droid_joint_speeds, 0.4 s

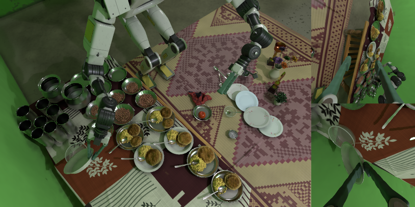R joints 57 37 2 86 25 -86 5, 623 -751 551, 16 -62 -77, 64 65 -40, 2. L joints 96 24 -52 77 -61 -3 -47, 724 21 587, 15 -75 -64, 15 -63 77, 80. Torso joints 141. Camera 1131 -619 1620, -46 24 -85, 55 83 -6

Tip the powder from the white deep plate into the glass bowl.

[0.00, 0.00, 0.00, 0.00, 0.00, 0.00, 0.00, 1.00, 0.00, 0.00, 0.00, 0.00, 0.00, 0.00, 0.00, 0.36, 0.000]
